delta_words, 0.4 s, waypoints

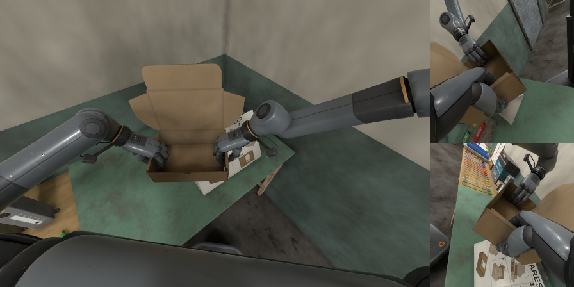R 40 480 292, -3 100 0, -100 -3 -1, 4, tips 17 39 123, 25 59 124, 6 59 125, -14 60 120. L -209 480 274, 2 100 1, -100 2 0, 4, tips 17 -39 122, 25 -59 124, 6 -60 124, -14 -60 120. Base. Camera 1589, 0 80 60, 100 0 0

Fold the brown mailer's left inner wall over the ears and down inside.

R left 1 tipaway 0 close 4t505526488i499489496m500492496r500495498 L right 1 up 1 tipaway 0 close 4t503480491i499511495m500505498r500502499 B614500500
